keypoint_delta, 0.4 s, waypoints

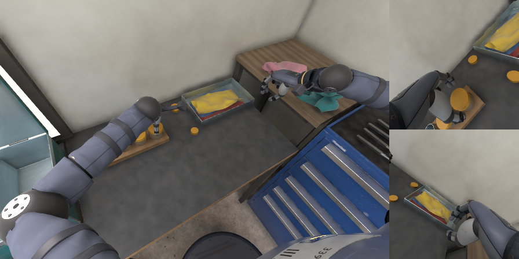R 311 452 521, -11 98 18, -50 -21 84, 23, tips 15 28 125, 24 66 126, 6 65 125, -10 40 66, -21 39 60. L -110 572 450, 1 100 1, 27 0 -96, 70, tips 15 -4 124, 24 -89 125, 7 -90 125, -10 -41 65, -21 -40 59. Base. Camera 665, 6 80 60, 100 -8 0

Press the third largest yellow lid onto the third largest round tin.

R500500500502501496498499504t500499500i500500500m500500500r500500500l500500500 L501495502498499504500500494t500496500i500504500m500504500r500501500l500500500 B500500500
